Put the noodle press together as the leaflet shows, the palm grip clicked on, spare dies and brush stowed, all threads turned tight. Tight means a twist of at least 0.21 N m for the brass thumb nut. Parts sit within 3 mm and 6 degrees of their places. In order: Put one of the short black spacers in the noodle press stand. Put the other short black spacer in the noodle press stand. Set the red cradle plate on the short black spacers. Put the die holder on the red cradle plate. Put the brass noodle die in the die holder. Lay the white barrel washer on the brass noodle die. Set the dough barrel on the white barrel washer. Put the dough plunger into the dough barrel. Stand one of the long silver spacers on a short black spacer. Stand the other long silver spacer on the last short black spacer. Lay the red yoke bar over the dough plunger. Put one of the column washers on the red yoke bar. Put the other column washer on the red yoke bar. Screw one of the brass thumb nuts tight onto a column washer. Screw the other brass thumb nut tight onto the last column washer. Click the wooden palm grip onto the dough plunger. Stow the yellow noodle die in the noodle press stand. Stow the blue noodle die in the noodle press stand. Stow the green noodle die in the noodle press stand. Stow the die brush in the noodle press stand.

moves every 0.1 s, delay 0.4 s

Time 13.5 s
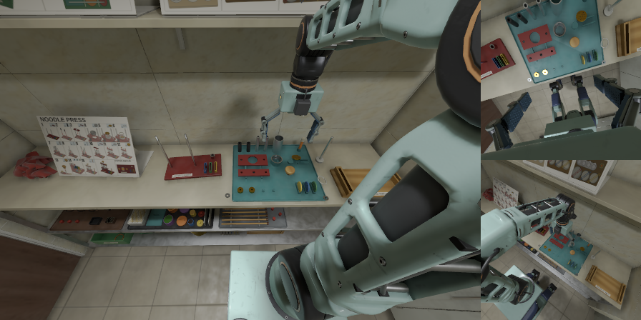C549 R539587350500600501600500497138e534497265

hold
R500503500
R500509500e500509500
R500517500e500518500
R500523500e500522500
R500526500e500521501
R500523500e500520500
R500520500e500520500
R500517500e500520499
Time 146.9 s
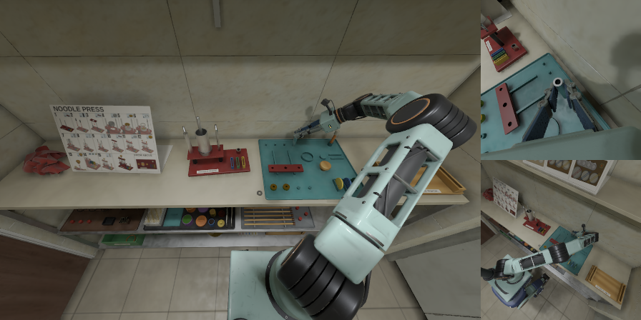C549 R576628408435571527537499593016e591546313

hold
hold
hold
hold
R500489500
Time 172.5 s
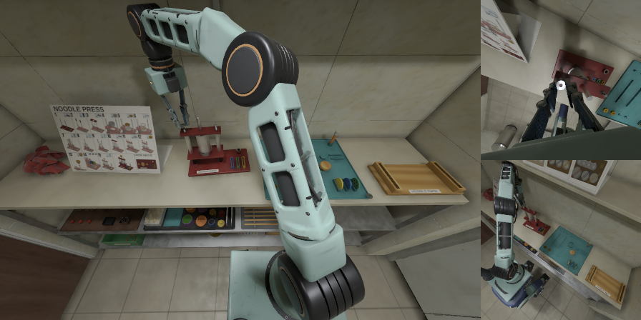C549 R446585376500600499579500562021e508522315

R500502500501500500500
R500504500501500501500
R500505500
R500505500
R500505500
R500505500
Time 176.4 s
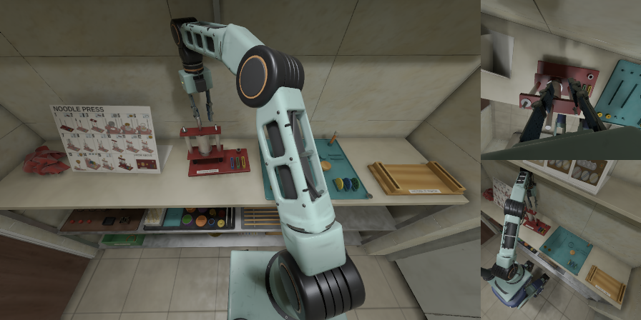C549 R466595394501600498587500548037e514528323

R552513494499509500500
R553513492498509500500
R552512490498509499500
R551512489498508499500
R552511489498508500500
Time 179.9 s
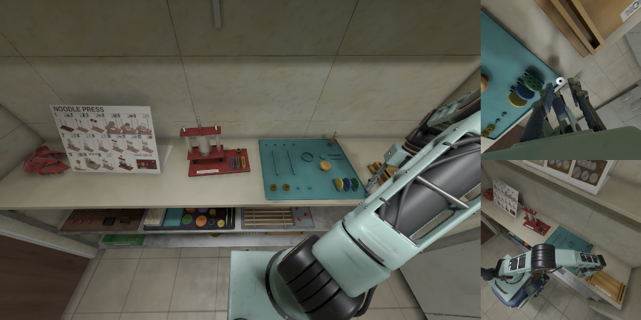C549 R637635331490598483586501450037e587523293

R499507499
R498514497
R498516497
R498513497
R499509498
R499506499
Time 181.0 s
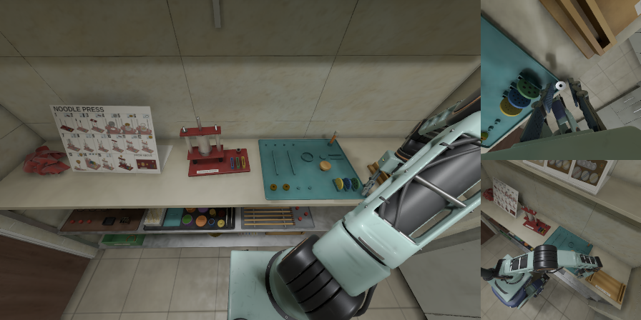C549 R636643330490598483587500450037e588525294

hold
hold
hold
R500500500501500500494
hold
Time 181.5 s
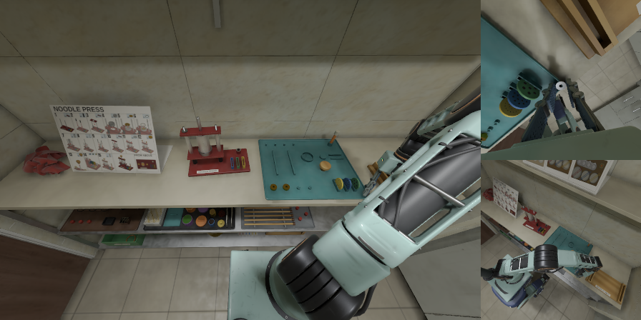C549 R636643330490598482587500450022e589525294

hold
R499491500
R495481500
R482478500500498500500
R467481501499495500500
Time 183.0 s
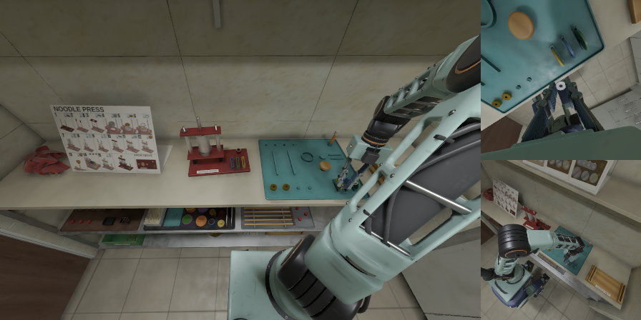C549 R595624334494598481595499468021e561505285

R451483511500492501500
R451483513500492501500
R451484514499493501500
R452484514499493501500
R451484515500493501500e494500503
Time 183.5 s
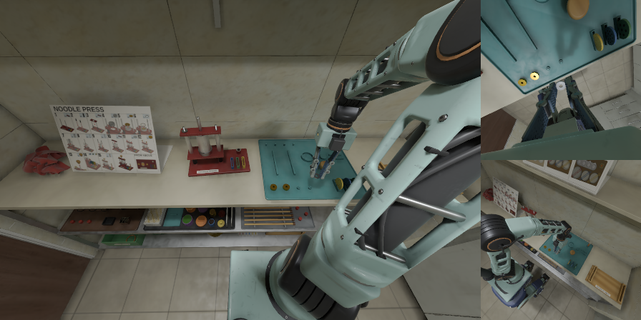C549 R567614339497598480598499482021e548501281

R452484515501493501500
R453485514500493501500
R452485514500493501500
R451484516500493501500
R451484516500492501500
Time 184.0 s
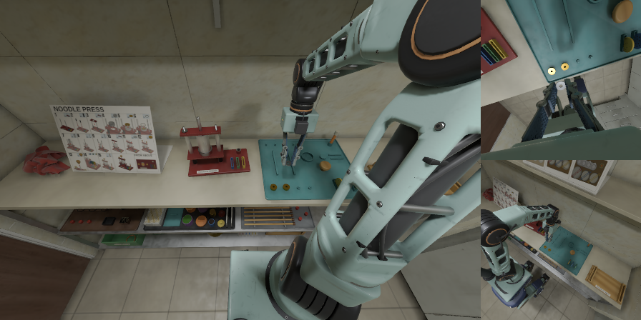C549 R542606347500598480600499494021e543500281

R451484517500492500500
R452485517500492500500
R453485519500492501500
R454485521500492501500
R455485524500493501500
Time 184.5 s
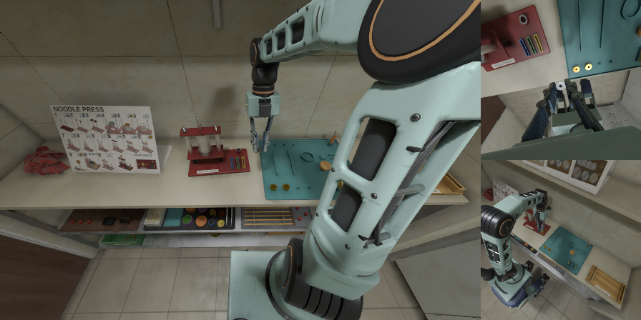C549 R516597355502598479600500509021e540502289

R456486528500494500500
R461488531501494500500
R467491531501494501500
R477497524501496501500
R486503516501498500500
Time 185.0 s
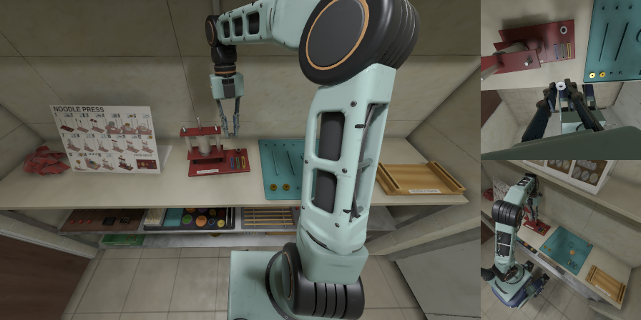C549 R490588368505598479597500523021e532510305

R495504507501499500500
hold
hold
R500499500
hold
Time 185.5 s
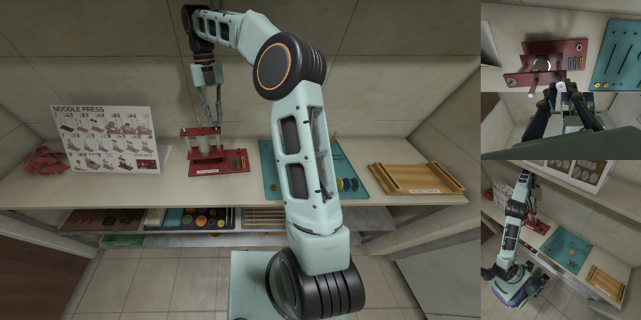C549 R476586380506598480595500531021e520524321

R500502500
R500505501
R500506501
R500506500
R500505500e504503503
R500505500e504503503
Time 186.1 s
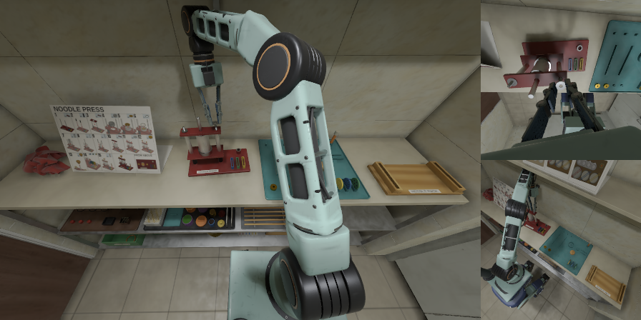C549 R476586380506598481595500531021e520524321

R501506500e501500501
R500505500
R500505500
R500505500
R500503500
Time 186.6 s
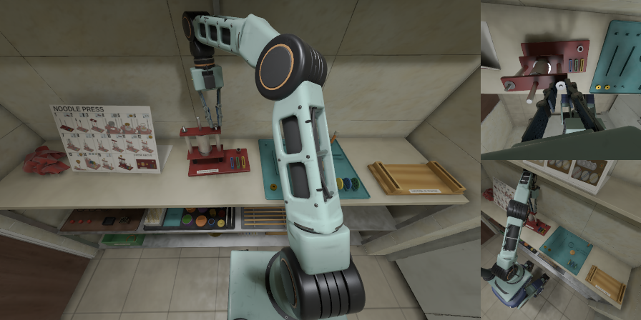C549 R476589380506598481595500531021e521525321

hold
hold
hold
R500500500500500500510
hold
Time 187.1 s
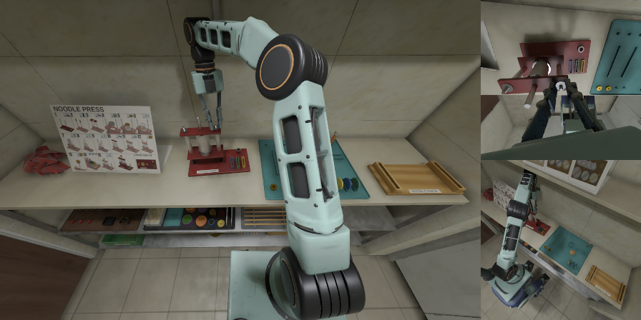C549 R476592380506598481595500531021e521524321

hold
hold
R500498500
R501490500
R502483499500499500511
R508489491501494501500
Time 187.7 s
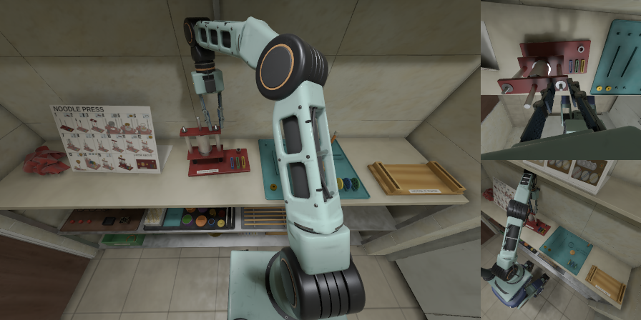C549 R476592380506598481595500531032e521524321

R514500482501488501500
R520507474502484501500
R523512470502483502500
R525514469502483502500
R526515471502483502500
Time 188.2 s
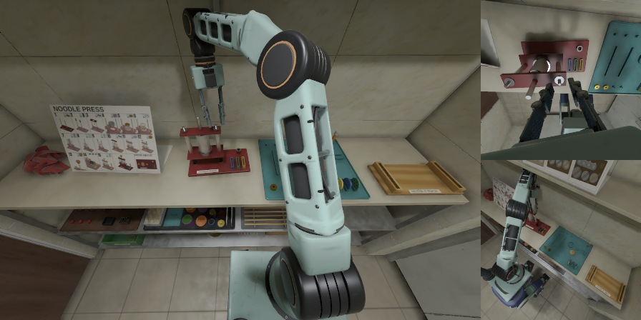C549 R479587377506598482593501537043e525519316

R527517473502483502500
R529518476502483501500
R530518480501483502500
R530519483501483502500
R531520486501483503500
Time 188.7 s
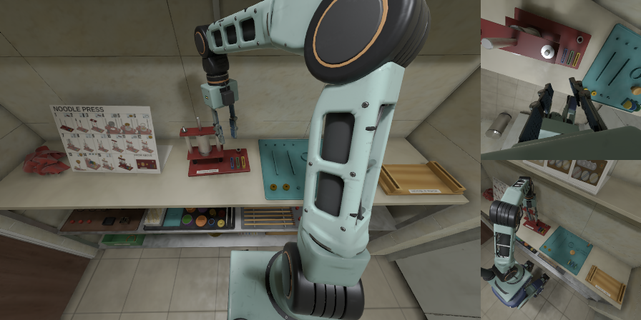C549 R492595361508599489576501565043e535505296

R532521488501483503500
R533521490501483502500
R531521491501483502500
R529520492501483502500
R528518492501483502500
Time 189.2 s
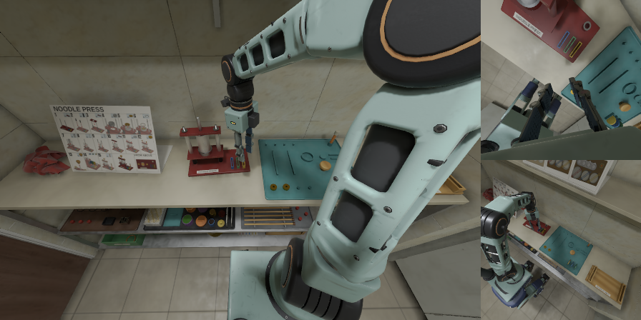C549 R509606352506600495551501586043e538500281

R530519490501484502500
R532522488501486502500
R528527487501488502500
R521530488500490502500e516503508
R511528492500494501500e518505515
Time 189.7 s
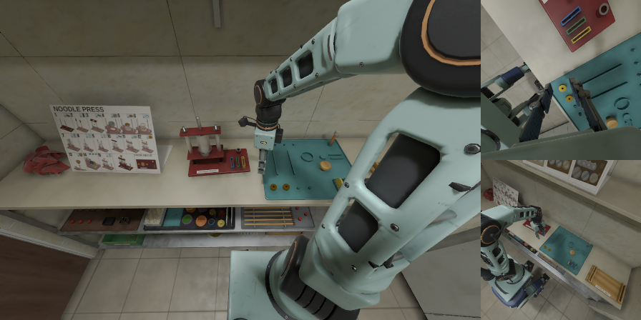C549 R525617347503600499521500598043e540498276

R504523498e513506516
R499513500e506504510
R499504500
hold
hold
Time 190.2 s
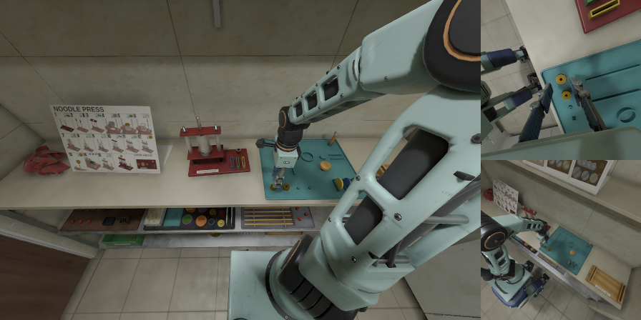C549 R536631341499600500503500600043e546500279

R501510500
R501520500
R500521500
R500515500
R500508500
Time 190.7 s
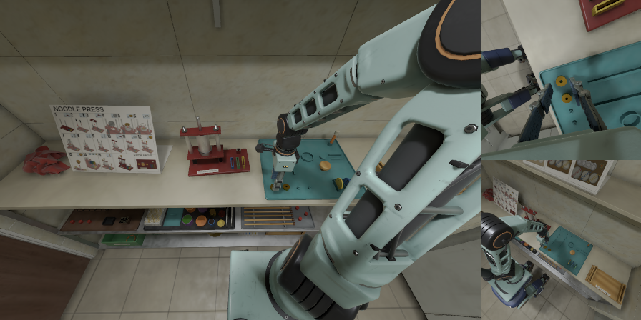C549 R536634341500600500503500600043e548501281

R500503500
hold
R500500500500500499480
hold
hold
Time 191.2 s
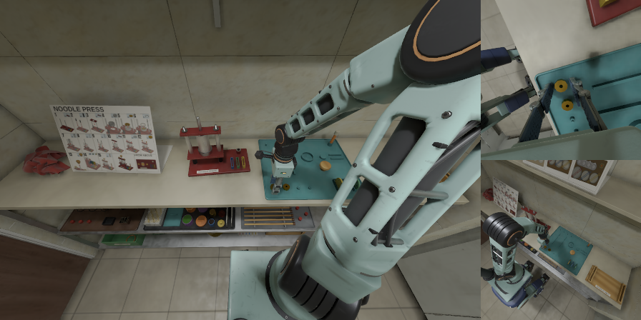C549 R536643341500600500503500600043e551504289

hold
hold
hold
R500500500500500500492
hold
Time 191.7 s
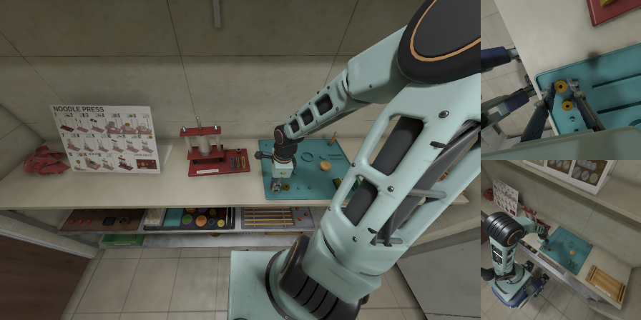C549 R537643341501600500503500600029e551504289

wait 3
R499490500
R496480501500499500500
R487476505500495500500
R476477510500489501500
R466476513499485500500
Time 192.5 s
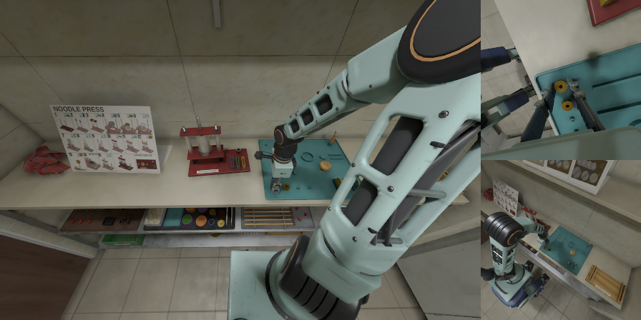C549 R537643341501600500503500600029e551504289

R460476514499483500500
R457475514500483501500
R457474513500483501500
R458474511500483501500
R460476509500484501500
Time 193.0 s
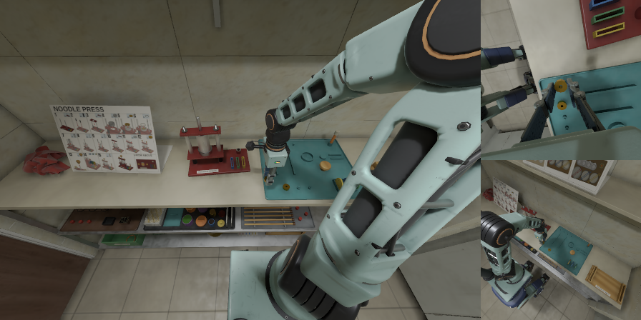C549 R527631345501600500489500599029e546501284

R462477507500483501500
R462477506500482500500
R462477505500482500500
R460476505500482500500e497507517
R459475505500482501500
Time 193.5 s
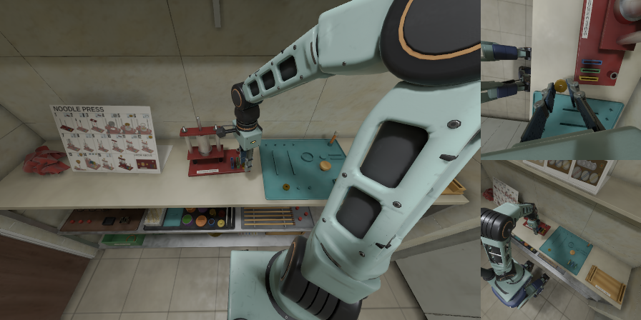C549 R503617352500600500457500590029e542502287

R460475506500482501500
R462477507500481500500
R464479507500482500500
R466480509500483501500
R467480512500483501500
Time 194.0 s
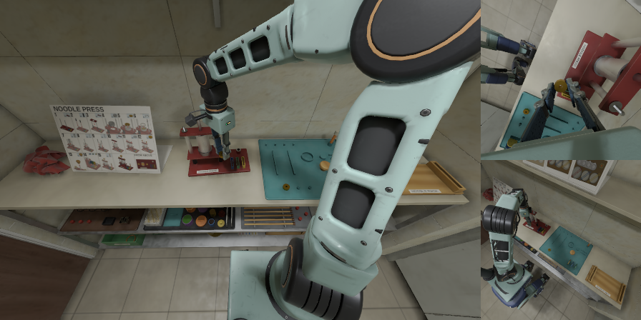C549 R481603355500600500429500570029e539505295

R465480520500483500500
R464480527500484500500
R467483532500484501500
R474488533501485501500
R485497524501490500500
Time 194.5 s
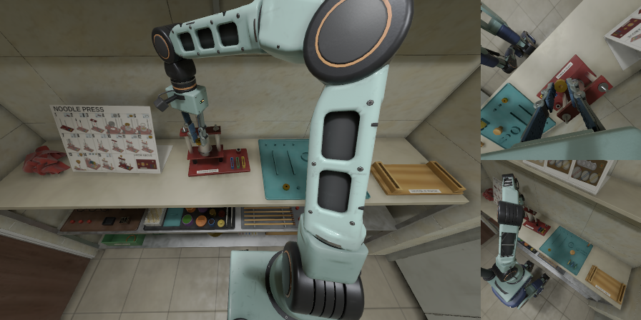C549 R460589361500600500408500539029e529515311

R491503514501495500500
R497503506501498500500
hold
hold
R500500500
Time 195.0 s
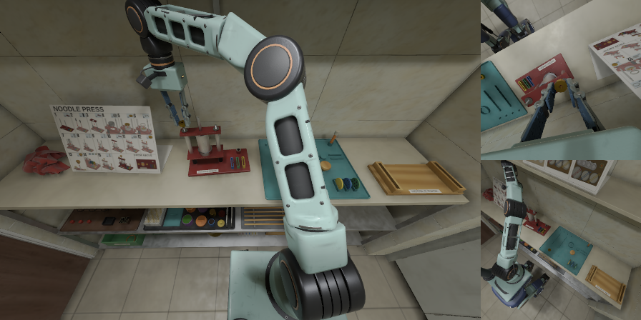C549 R447583375500600499401500515029e514528322

hold
R500501500
R500503500501500501500
R500505500
R500505500
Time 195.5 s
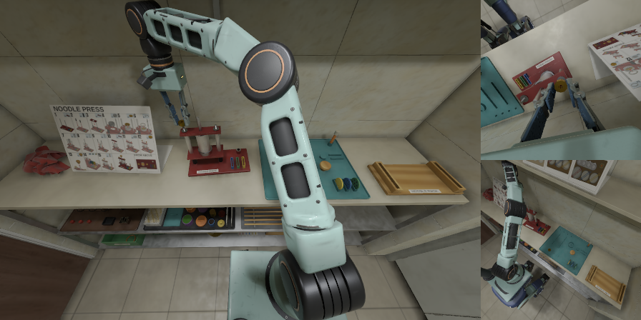C549 R446584376500600500401500513029e514528322

R500505500
R500505500
R500504500
R500505500
R501505500
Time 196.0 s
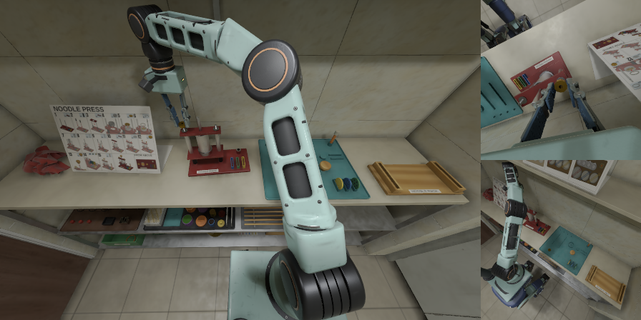C549 R446586376499600500401499513029e515527322

R500505500
R500503500
hold
hold
R500502500500521500500
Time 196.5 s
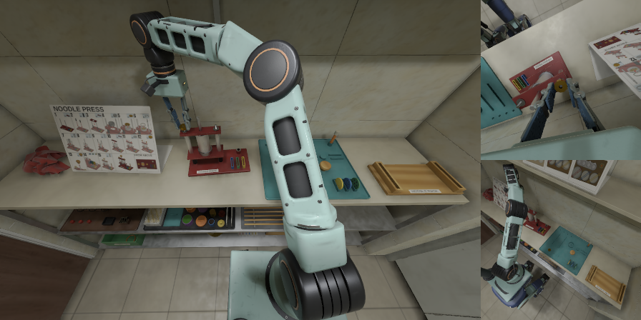C549 R446589376499600500401499514029e516528323

R501502500500543500500
R500502500500551500500
R500502500500551500500e496496495
R500502500500551500500
R500502500500551500500
R500502500500550500500
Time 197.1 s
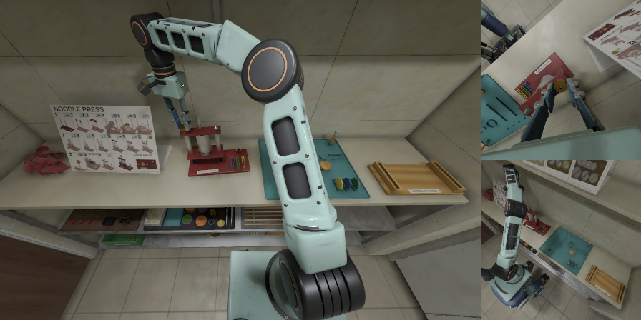C549 R446589377499600501410499544029e515526322

R500502500500551500500
R500502500500552500500
R500502500500551500500
R500502501500551499500
R500502501500551500500
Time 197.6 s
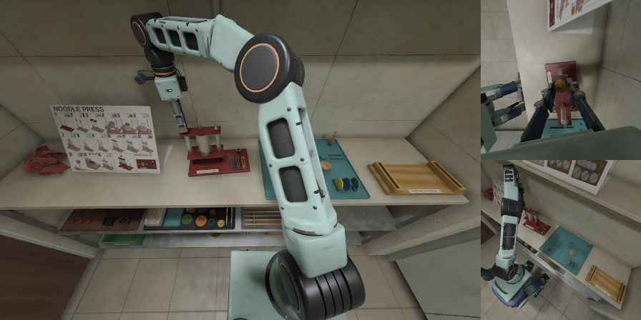C549 R446589377499600501494499600029e511523317

R501502501500551500500e497498496
R501503501500552500500
R501503501500551500500
R501503501500551500500
R501503501500552500500
